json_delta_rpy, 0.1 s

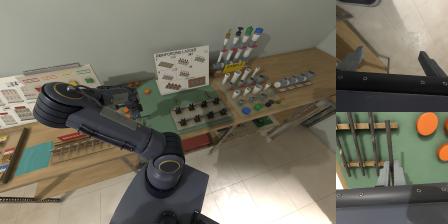R 351 -376 78, 0 0 -100, 71 -71 0, 7. L 315 365 263, 0 0 -100, 0 100 0, 110. Base. Head -66 54. Camera 2 -65 745, 24 -53 -81, -91 -41 0

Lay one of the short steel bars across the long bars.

{"right": {"position": {"x": -18.5, "y": -14.6, "z": 1.7}, "rotation": {"roll": -0.1, "pitch": 0.2, "yaw": 3.6}, "grip": 0.00}, "left": {"position": {"x": -0.2, "y": -0.4, "z": 0.2}}}
